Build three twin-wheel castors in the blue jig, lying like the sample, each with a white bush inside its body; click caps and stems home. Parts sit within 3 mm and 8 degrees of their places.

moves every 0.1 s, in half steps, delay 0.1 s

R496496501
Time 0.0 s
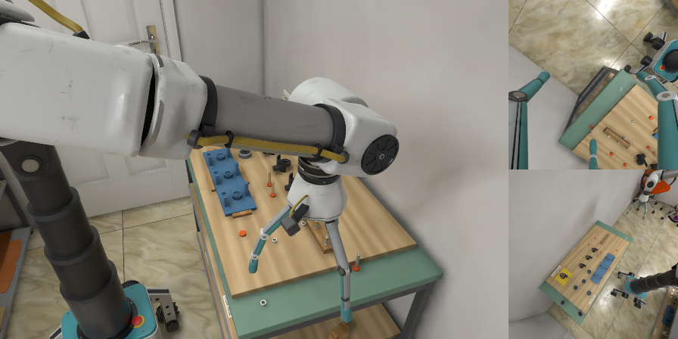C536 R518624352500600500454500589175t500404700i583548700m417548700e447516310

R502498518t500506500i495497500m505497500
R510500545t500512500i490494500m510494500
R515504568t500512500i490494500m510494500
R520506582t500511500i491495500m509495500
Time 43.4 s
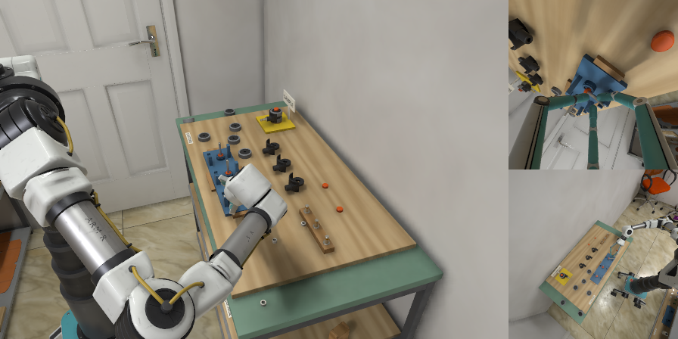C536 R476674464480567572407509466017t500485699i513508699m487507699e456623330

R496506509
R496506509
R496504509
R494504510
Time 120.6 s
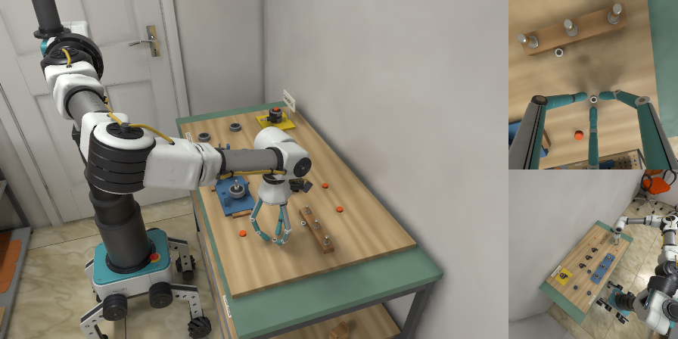C536 R506684429500600500454500411026t500481699i517509700m484510700e440580377

R498506500502498500500
R498508502e502498502
R498506500e502498502
R498496500e500500500
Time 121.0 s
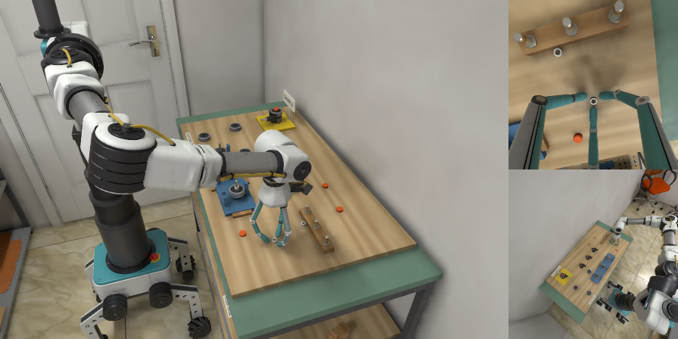C536 R506686429500600500455500411026t500481699i517509699m484510699e440580377

Rm499500500e498506498
Rm499500500
hold
R497498503
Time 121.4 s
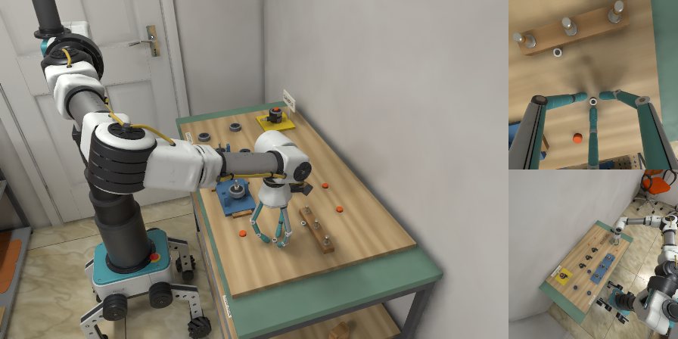C536 R506686428500600500455500411026t500481699i517509699m483510699e440580377

hold
Ri499500500m501500500
Rt500504500i496498500m504498500
hold
Rt500504500i496498500m504497500
Rt500504500i496498500m504497500
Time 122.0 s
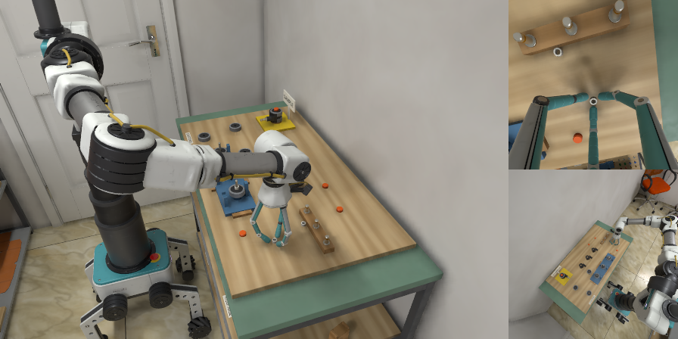C536 R506686429500600500455500411020t500484699i514508699m486508699e440581377

Rt500504500i496498500m504498500
Rt500504500i496498500m504498500
Rt500504500i496498500m504498500
Rt500502499i496497498m504498498
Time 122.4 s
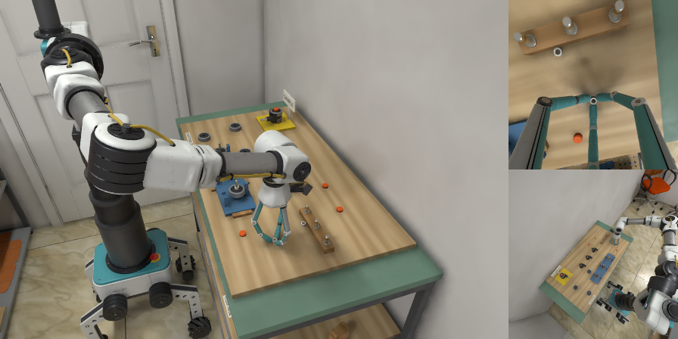C536 R506686429500600500455500411012t500488699i511507700m489506700e440581377

R498498502t500506497i491494496m509495496
Ri491495496
Ri492496497
hold
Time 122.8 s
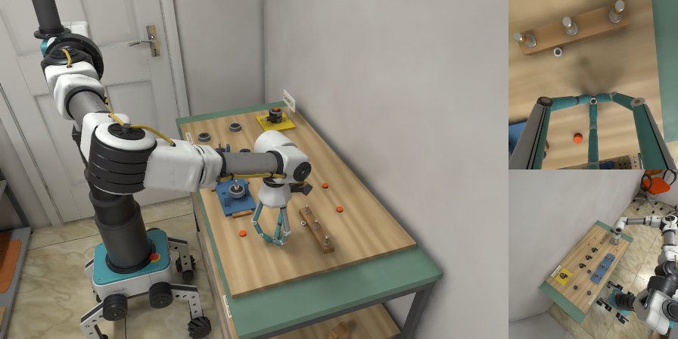C536 R506686429500600500455500411010t500489699i510506699m490506699e440581377

Rt500505499
Ri493495497
hold
hold
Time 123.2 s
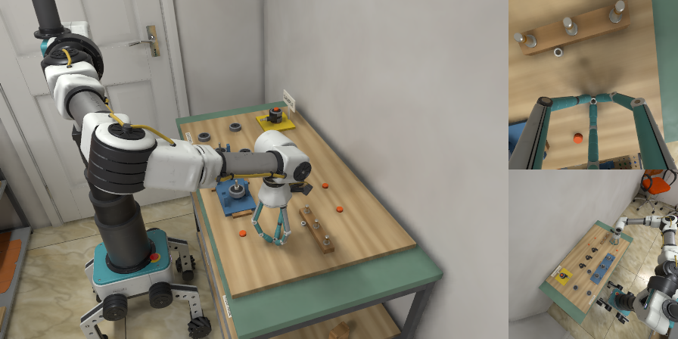C536 R506686429500600500455500411010t500489699i510506699m490505699e440581377

R496484501
R497464503
R491438514
R482420531
